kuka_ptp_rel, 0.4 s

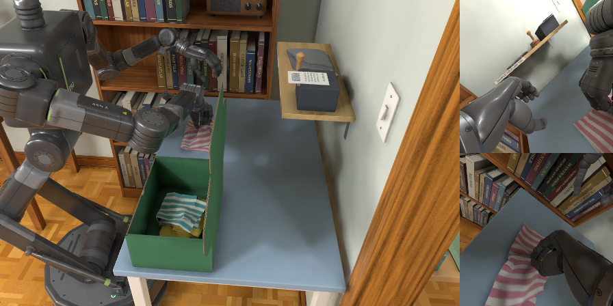R joints 67 -4 -90 70 69 -47 -5, 410 210 809, -1 -2 -100, 19 98 -2, 0, tips 15 44 122, 21 55 125, 4 54 124, -13 50 122, -28 53 109. L joints -3 41 20 116 69 -56 -22, 454 354 951, 43 -19 -88, -80 36 -47, 50, tips 15 -14 124, 21 -79 126, 4 -79 125, -13 -80 122, -28 -82 109. Torso joints 311. Base. Camera 526 -984 1623, 1 78 -62, 100 0 1

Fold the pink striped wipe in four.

R: PTP_REL {A1 -1.23, A2 -0.39, A3 -0.34, A4 -1.60, A5 -0.22, A6 1.07, A7 -1.20}
L: GRIP(49.8)
